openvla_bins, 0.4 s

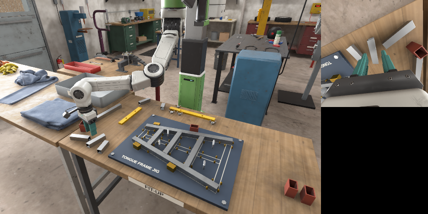R -354 121 946, 1 86 50, -75 -32 57, 40. Base. Camera 658, -1 -87 -50

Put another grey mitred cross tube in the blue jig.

139 151 147 126 128 127 108 128 128 128
